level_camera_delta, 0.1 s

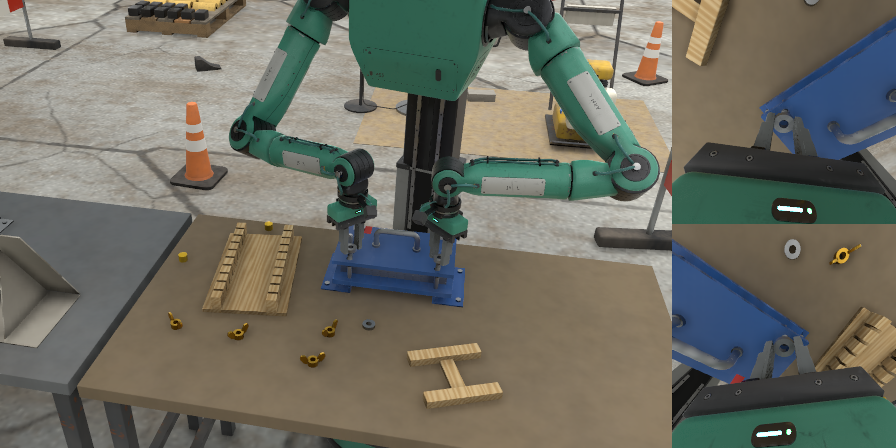R 47 895 1333, 0 100 0, -83 0 -56, 29. L 252 895 1294, 0 100 0, -57 0 82, 27. Base. Camera 1879, 1 53 85, 100 -1 0

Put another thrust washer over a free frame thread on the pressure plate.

R499511500500500500471 L499511501500500500474 B500500500
